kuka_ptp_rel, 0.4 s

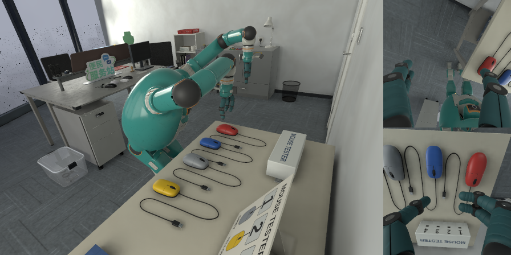R joints 137 78 -77 122 118 -96 -2, 402 -174 165, -1 -3 -100, 22 98 -3, 51, tips 0 -40 140, 12 28 131, -12 28 131. L joints 151 71 -90 98 -59 99 -30, 479 165 237, 0 0 -100, 0 -100 0, 126, tips 0 75 145, 12 -74 147, -12 -74 147. Torso joints 335. Base. Camera 506 -1055 589, -26 83 -48, 96 26 -8

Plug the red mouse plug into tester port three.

R: PTP_REL {A1 -6.98, A2 0.45, A3 -4.66, A4 -2.71, A5 -8.54, A6 5.14, A7 -2.10}
R: GRIP(31.5)
R: SET_thumb({thumb_x 0.0, thumb_y 11.8, thumb_z -5.6})
R: SET_index({index_x 0.0, index_y -1.0, index_z 0.4})
R: SET_middle({middle_x 0.0, middle_y -1.0, middle_z 0.4})
L: PTP_REL {A1 0.08, A2 0.02, A3 0.03, A4 -0.02, A5 0.03, A6 0.07, A7 0.00}
